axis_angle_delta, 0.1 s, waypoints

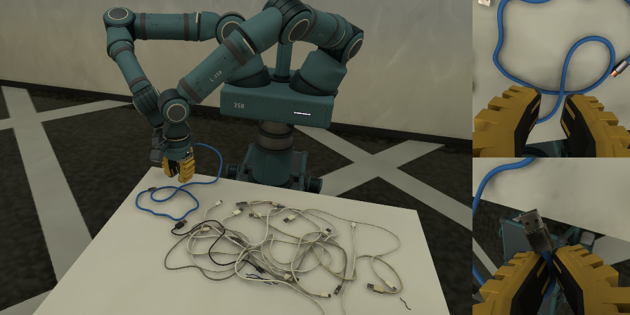R 401 -241 49, -9 46 -88, 24 -85 -47, 3. L 540 -203 77, 0 0 -100, -34 -94 0, 21. Camera 1243 102 611, -83 -18 -53, -23 97 3

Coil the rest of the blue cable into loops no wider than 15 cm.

right position: 0.0 0.1 0.1; rotation: 0.42 -0.64 0.64 0.2; gripper: 0.3
left position: 0.0 -0.2 -0.6; rotation: -0.08 -0.73 0.68 0.3; gripper: 2.0
